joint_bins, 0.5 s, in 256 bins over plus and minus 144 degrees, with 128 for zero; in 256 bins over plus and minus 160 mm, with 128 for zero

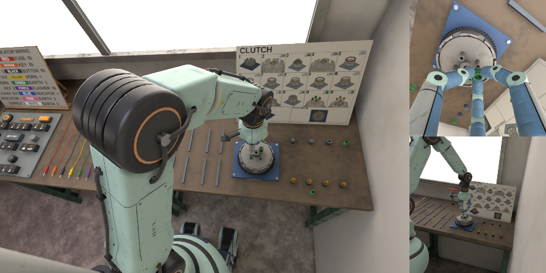R joints 28 16 115 7 40 -33, 362 -200 113, 1 0 -100, 100 0 1, 11, tips 0 -14 146, 12 7 146, -11 7 146. Torso joints 236. Base. Camera 21 -212 810, 45 23 -87, 15 -97 -18

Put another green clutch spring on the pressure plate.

128 128 128 128 127 128 0 128 128 128 128 128 128 128 128 128 128 128 128 128
